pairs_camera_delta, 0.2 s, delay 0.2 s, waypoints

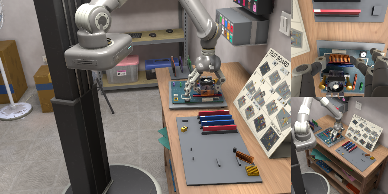R 288 -35 1421, 6 89 45, -100 3 8, 53, tips 0 -40 175, 30 97 176, 0 37 177, -30 94 176. Base. Camera 717, -7 -89 -46

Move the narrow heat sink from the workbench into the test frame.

position x=+19 y=+2 z=+10 rotation rx=+0.1 ry=+0.0 rz=-0.3 grip=-14 thumb thumb_x=+0 thumb_y=+25 thumb_z=-7 index index_x=+0 index_y=-1 index_z=+0 middle middle_x=+0 middle_y=-37 middle_z=-12 ring ring_x=+0 ring_y=+0 ring_z=+0 | base forward=+0 left=+0 turn_left=+0.0
